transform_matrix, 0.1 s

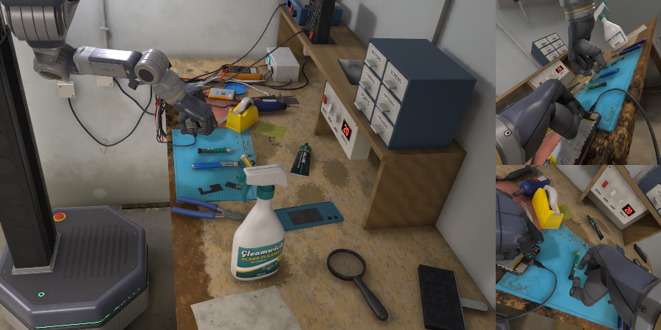R 419 -135 54, 0 -2 -100, 100 -7 0, 8, tips 18 31 107, 18 63 108, 7 43 74, -10 40 66, -21 39 59. L 420 -27 33, 37 -42 -83, -55 62 -56, 0, tips 21 -44 81, 18 -47 124, 6 -44 75, -10 -40 66, -22 -38 60. Base. Camera 326 -1208 754, 18 79 -59, 98 -16 8
right matrix: 0.069 0.998 0.003 0.419 0.997 -0.069 -0.024 -0.135 -0.024 0.004 -1.000 0.054; gripper: 0.008; thumb: 0.018 0.031 0.107; index: 0.018 0.063 0.108; middle: 0.007 0.043 0.074; ring: -0.010 0.040 0.066; little: -0.021 0.039 0.059
left matrix: -0.750 -0.547 0.372 0.420 -0.662 0.623 -0.418 -0.027 -0.003 -0.560 -0.829 0.033; gripper: 0.000; thumb: 0.021 -0.044 0.081; index: 0.018 -0.047 0.124; middle: 0.006 -0.044 0.075; ring: -0.010 -0.040 0.066; little: -0.022 -0.038 0.060
base: 0.000 0.000 0.000

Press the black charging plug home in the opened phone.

right matrix: 0.069 0.998 0.003 0.420 0.997 -0.069 -0.025 -0.135 -0.024 0.004 -1.000 0.053; middle: 0.007 0.044 0.073
left matrix: -0.750 -0.546 0.373 0.419 -0.661 0.622 -0.419 -0.043 -0.003 -0.561 -0.828 0.031; index: 0.018 -0.048 0.125; ring: -0.010 -0.041 0.066
